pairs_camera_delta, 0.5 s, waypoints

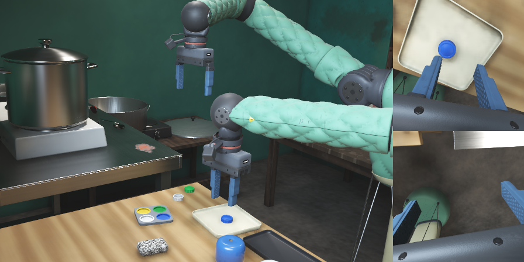R -9 -129 1322, -4 96 29, -71 -23 67, 110. L 65 157 1055, -5 96 29, -71 -23 67, 44. Camera 507, 4 -96 -29

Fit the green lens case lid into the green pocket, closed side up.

R: position x=+0 y=+0 z=+1 rotation rx=+0.0 ry=+0.0 rz=+0.1 | L: position x=-77 y=-45 z=+140
